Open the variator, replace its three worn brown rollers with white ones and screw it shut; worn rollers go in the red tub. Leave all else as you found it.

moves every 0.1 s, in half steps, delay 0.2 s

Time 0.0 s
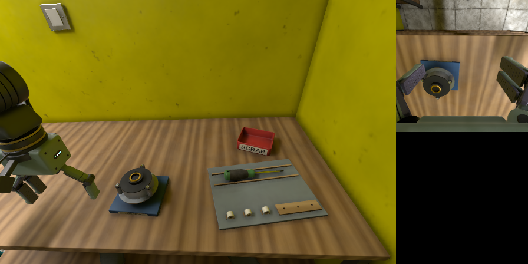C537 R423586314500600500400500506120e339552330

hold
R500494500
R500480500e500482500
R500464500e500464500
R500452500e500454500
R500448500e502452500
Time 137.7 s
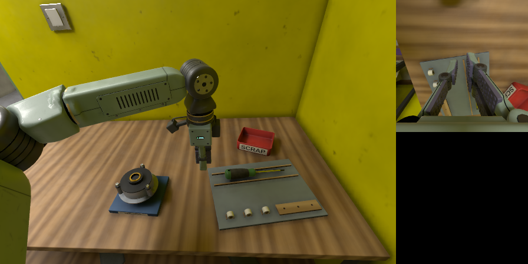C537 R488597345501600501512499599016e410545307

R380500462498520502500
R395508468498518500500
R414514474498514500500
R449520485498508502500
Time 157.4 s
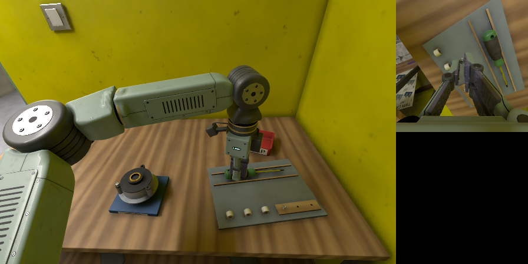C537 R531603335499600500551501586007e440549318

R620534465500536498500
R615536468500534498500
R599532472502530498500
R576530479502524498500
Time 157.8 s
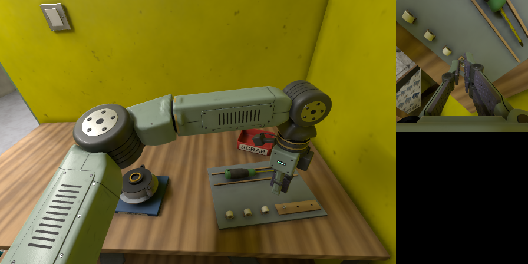C537 R556610328499600499571501570007e464553319

R543528490502514498500
R514528500
R500516502
hold
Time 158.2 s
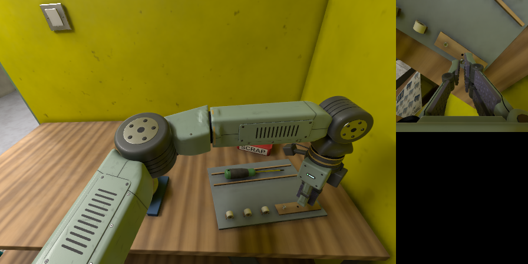C537 R564616325500600500577500564007e474557317

hold
R500500502
R500506502
R500510500
R498512500
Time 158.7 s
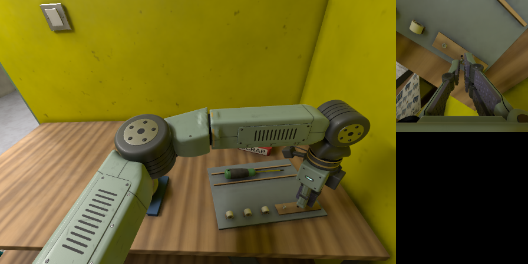C537 R564616326500600500577499564007e473558317

R498510500
R500510500
R500512500
R500512500
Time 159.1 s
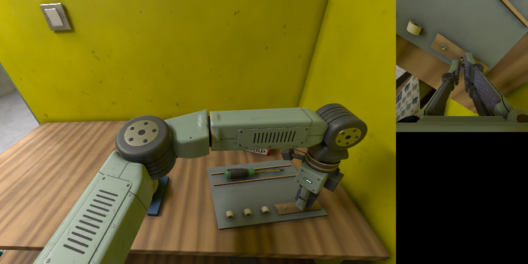C537 R564618326500600500577499564007e473559318

R500510500
R500506500
hold
hold
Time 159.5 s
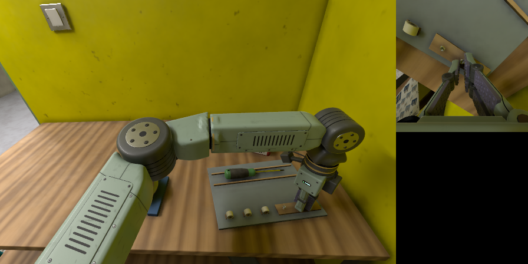C537 R564621326500600500577500564007e473560318

R500500500498500500510
R500500500498500500508
hold
hold
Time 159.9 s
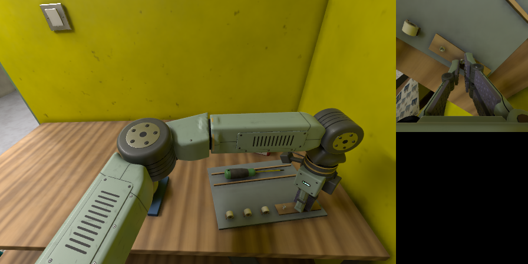C537 R563621326500600500577500564016e473560318

hold
hold
hold
R500478500
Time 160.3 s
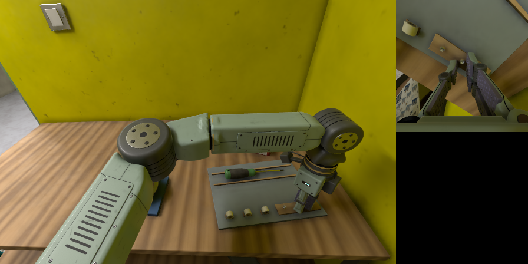C537 R563621326500600500577500564016e473560318

R494458501
R464450503500504500500
R428456506500506502500e431480510
R399458512500508500500e401482512
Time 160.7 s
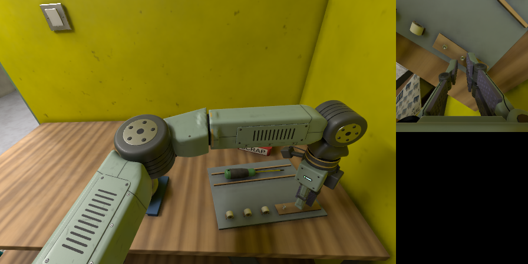C537 R558613326500600500578500562016e470556318

R383462512500508500500e386482508
R372464512500510500500
R372466512498510502500
R374472511498510502500
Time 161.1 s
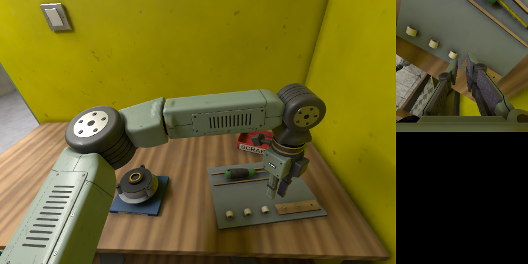C537 R533604329501600501582499557016e446552319

R374474511498510502500
R371476514498510502500
R373480514498510502500e390510463
R370484512498510502500e391516456
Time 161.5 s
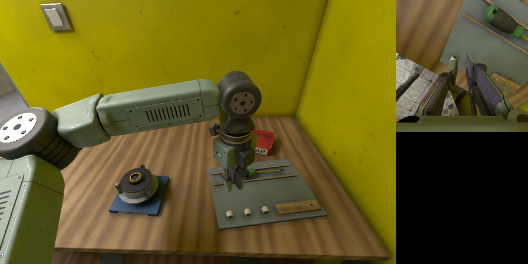C537 R506599331500600500586499551016e421550314

R368486512498510502500e396516450
R370488512500510502500e399514441
R368492512500510502500e405492426
R369498514498510500500e412490419
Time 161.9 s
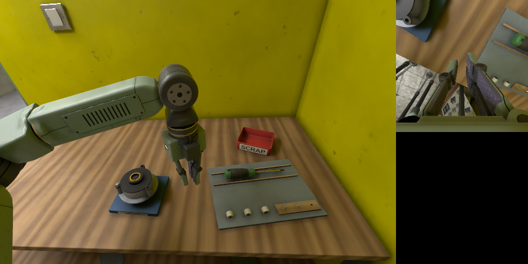C537 R478596334500600501590499544016e398553303

R368500512498512500500
R370504512498512502500e432498420
R381506512500510502500e445490423
R394506511500508502500
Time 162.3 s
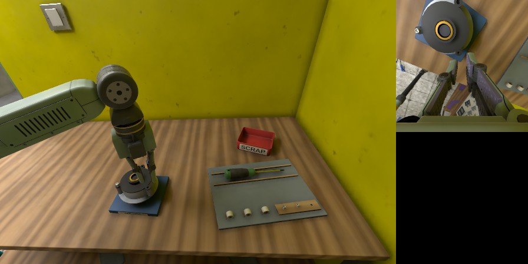C537 R453596336501600500593500537016e380553286

R418510507
R454518504500502502500
R484524502
R500516500
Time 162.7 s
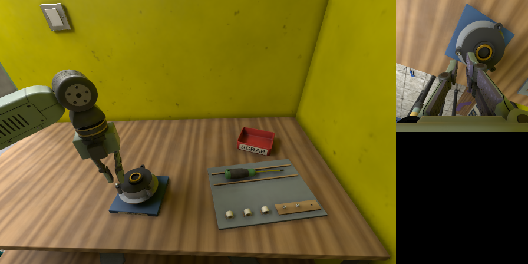C537 R435598338500600500594500534016e373555275

R500506500500500500500
R500500500
hold
R502502500
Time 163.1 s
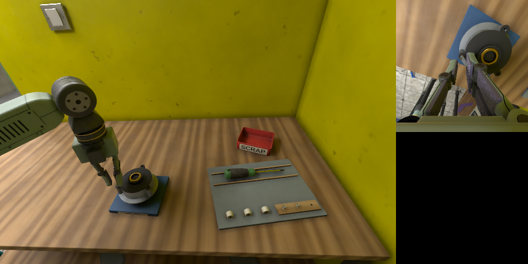C537 R435600338500600500594500533016e372556275

R500512500
R500522500
R500522500
R500518500
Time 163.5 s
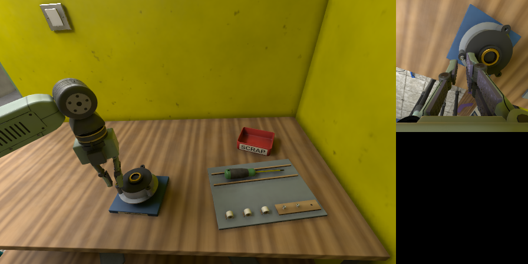C537 R435603338500600500594500533016e372557275

R500510500
hold
hold
R500500500500500500484
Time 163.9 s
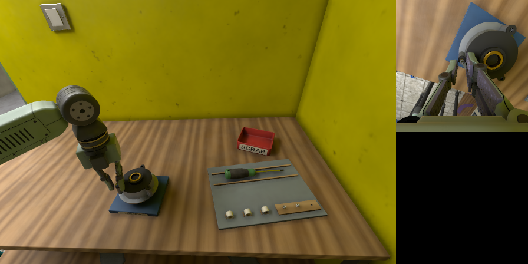C537 R435605338500600500594500533016e372558275

hold
hold
hold
hold
hold
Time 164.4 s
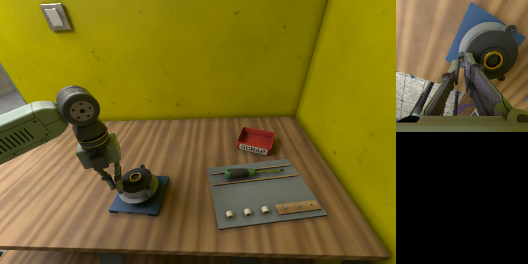C537 R435605338500600500594500533008e372558275

hold
hold
hold
hold
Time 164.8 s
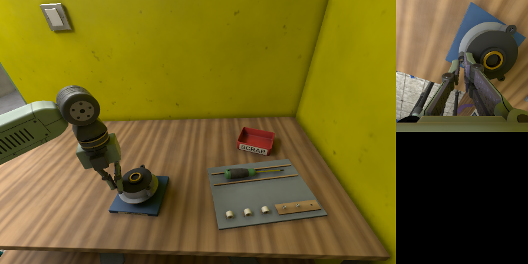C537 R435605338500600500594500533008e372558275

R500500502500492500500
R500500502500476500500
R502500500500466500500
R502500500500462500500
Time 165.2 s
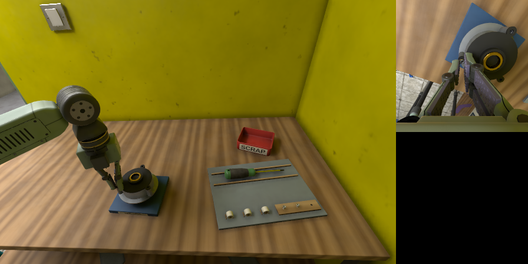C537 R435605338500600500590500544008e372557275

R502498502500462500500
R502498502500460500500
R502498502500470500500
R500498500500486500500
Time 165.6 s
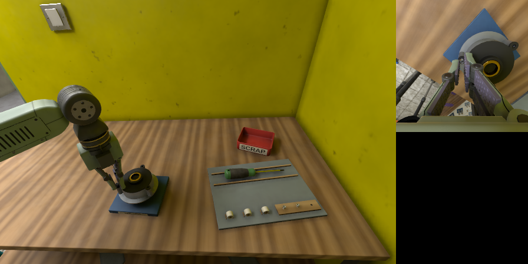C537 R436605339500600500574500568008e373554275

R500498500
R500496500
R500494500
R500492500
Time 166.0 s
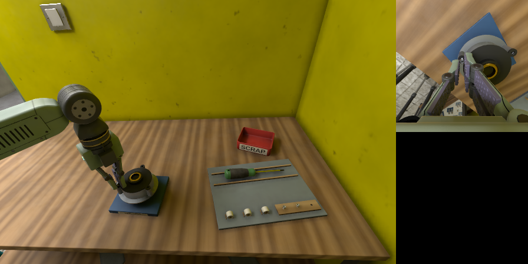C537 R436605339500600500571500570008e373553275

R500494500
hold
hold
R502480500
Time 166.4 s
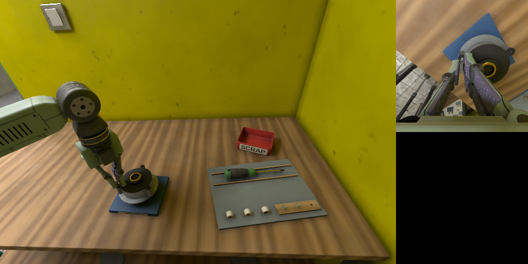C537 R436603339500600500572500570008e373553275

R512462498500502500500
R550466495500506500500
R590484494500512500500e538488553
R620492492500516500500
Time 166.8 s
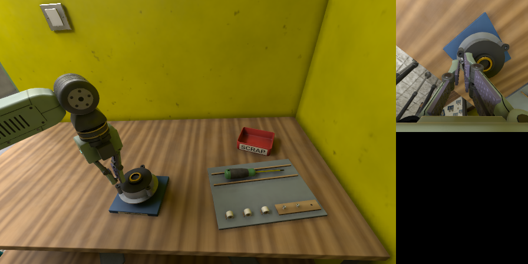C537 R443598338500600500574500568008e375550277

R630494488500516500500
R632496488500516498500
R634500488500516498500
R632506488500516498500
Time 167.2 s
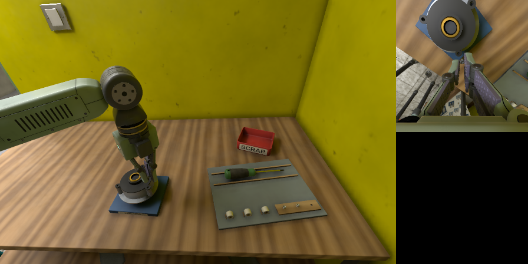C537 R472596335499600500582501558008e390546293

R632508488500518498500e596496567
R632508490502518498500e602502563
R634512490502516498500
R634514490502516500500
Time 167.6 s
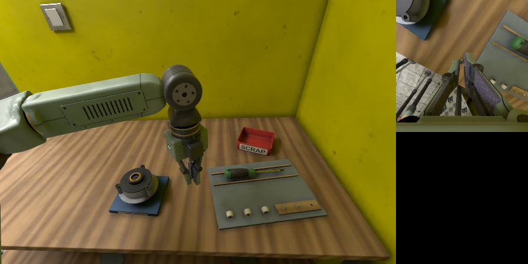C537 R497598333500600500588501548008e411544307

R632516490500516500500
R632518490500518498500
R632522490502518498500
R630524490502516498500
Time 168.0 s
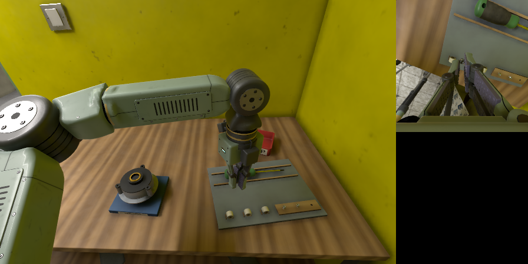C537 R526601330499600499593501536008e438545316

R630528490502516498500
R628532490502516498500
R626536491502516498500
R608532493502514498500
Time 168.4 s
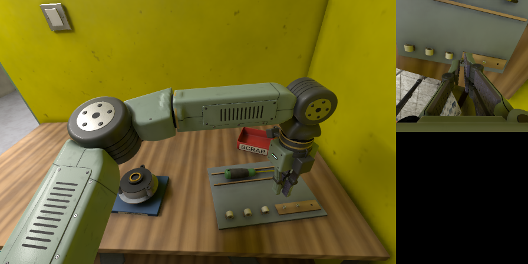C537 R558608327499600499597501523008e465549317

R582530497502510498500
R546528500502506498500
R516530502
R501518504
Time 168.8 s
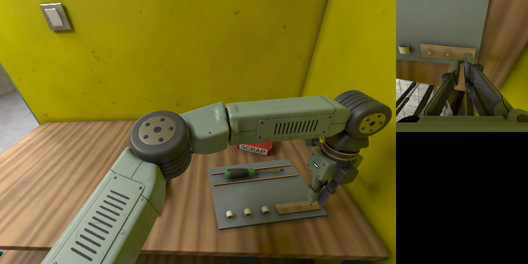C537 R573614326499600500599501517008e483555313

hold
hold
hold
R500504500
R500508500
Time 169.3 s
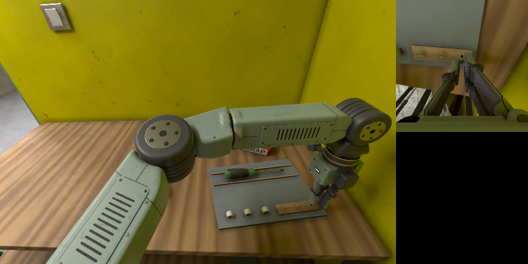C537 R573616326500600500599500517008e483556314

R502510500
R500512500
R500512500
R500510502
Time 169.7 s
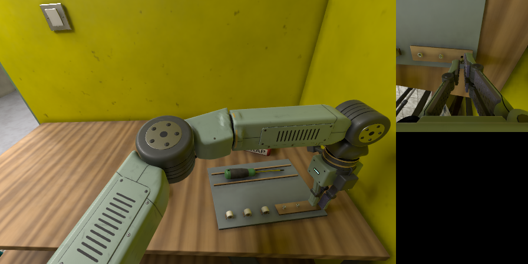C537 R573617326500600500599500517008e483557314

R500510500
R500510500
R500508500
R500504500
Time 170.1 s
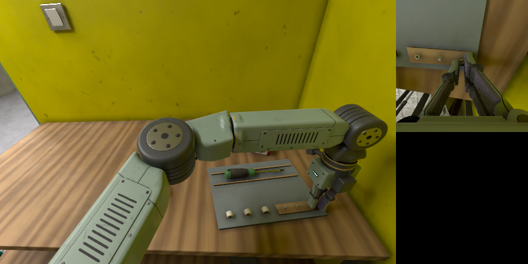C537 R573620326500600500599500517008e483558314

hold
hold
R500500500498500500510
R500500500498500500508
hold
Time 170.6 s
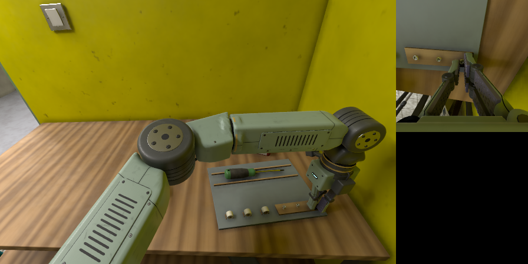C537 R573621326500600500599500517008e483558314

hold
hold
hold
R498480500500500500538
R492458501
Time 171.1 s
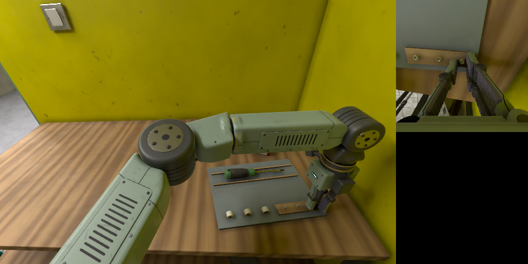C537 R573621326500600499599500517016e483559314

R465448507e465476507
R433452509500496500500e432478517
R403454515500494500500e404470519
R387456518500494500500e389466515
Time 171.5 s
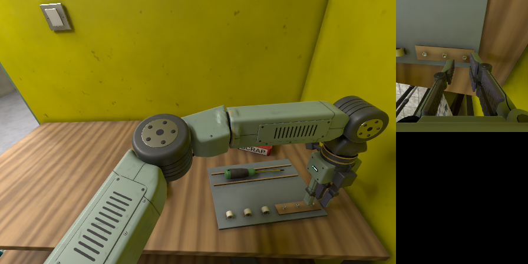C537 R565611327500600500598500518040e475554316

R379458519500494500500e384470508
R377462517498494502500e385474500
R377466517498494502500e386482494
R375468517498494502500e387482485
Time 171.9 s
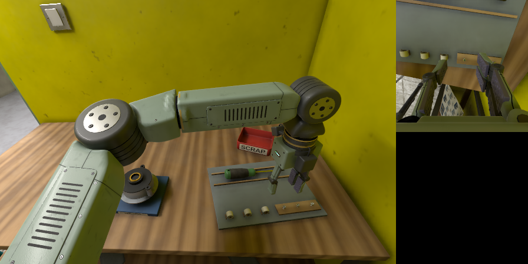C537 R540602331501600500597499522054e450547318

R375472519498494502500e388486477
R375476519498492502500
R371480518498492502500
R369482518498494500500
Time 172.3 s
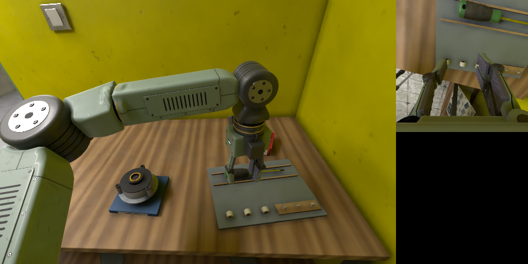C537 R513596335500600500596500527054e426544313

R373486519500494500500
R373490519500492502500
R373496517498492502500e412516450
R371500518498494502500
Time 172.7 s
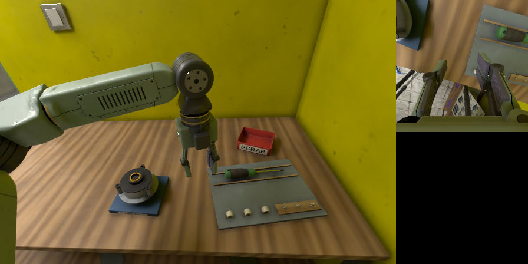C537 R489593339501600501595499531054e403544303

R373504519498494502500
R377506519500494502500
R397508514500494500500
R419510511
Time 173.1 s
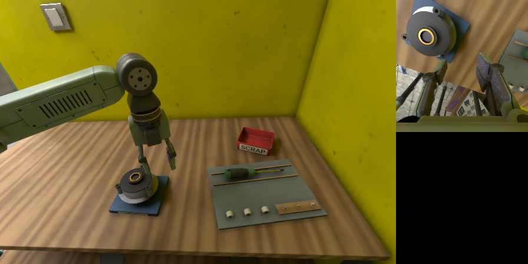C537 R461593343500600500593500536054e386548291

R455516508500498502500
R484522502
R500518500
hold
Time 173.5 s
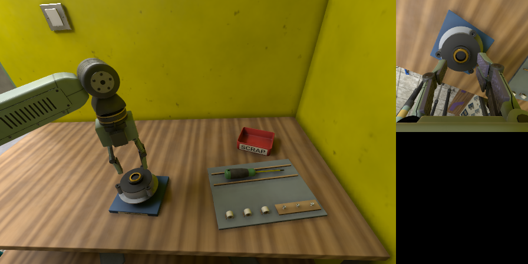C537 R447595345500600500592500539054e381551285

hold
hold
R500514500
R500530500
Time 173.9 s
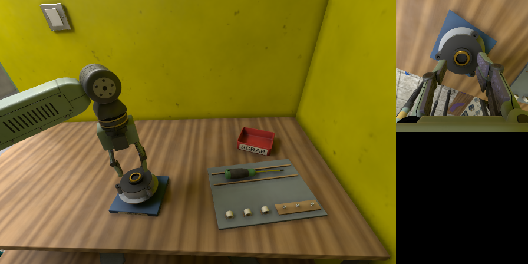C537 R447597345500600500592500539054e381552286

R500534500
R500528500
R500522500
R500518500
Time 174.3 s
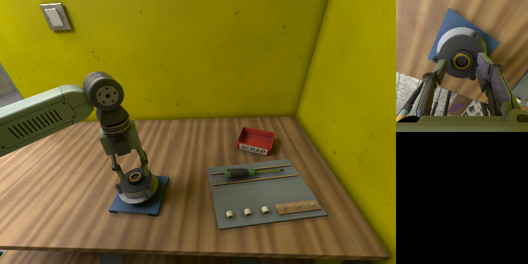C537 R447603345500600500592500539054e380554286

R500510500
hold
hold
R500500500500500500481
